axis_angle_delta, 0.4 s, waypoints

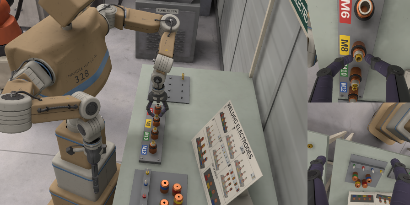R 318 -343 275, 0 0 -100, -50 87 0, 126, tips 0 -74 146, 0 74 147. L 327 204 88, 1 -4 -100, 89 45 0, 23, tips 0 20 147, 0 -19 147. Base. Camera 758 -942 1245, -27 70 -66, 92 39 4

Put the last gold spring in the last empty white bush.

right position: 0.0 0.0 0.0; index: 0.0 0.0 0.0
left position: 0.0 0.7 2.3; gripper: 2.6; thumb: 0.0 0.0 0.0; index: 0.0 -0.2 0.0
base: 0.0 0.0 0.0
